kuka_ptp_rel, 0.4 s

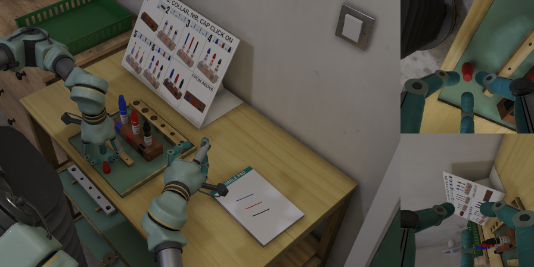R joints 25 63 -42 134 13 -35 -81, 513 -195 209, 84 51 -16, -38 36 -85, 39, tips 0 -28 146, 24 14 146, -24 14 146. L joints 73 22 -85 119 -145 119 114, 385 48 73, 0 0 -100, 51 86 0, 25, tips 0 21 146, 17 -10 146, -18 -10 146. Torso joints 361. Base. Camera -2 -765 1065, 47 51 -72, 74 -67 1

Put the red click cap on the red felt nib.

R: GRIP(39.6)
L: PTP_REL {A1 -2.38, A2 -0.19, A3 -1.41, A4 -1.49, A5 -1.99, A6 -2.09, A7 0.04}
L: GRIP(24.5)
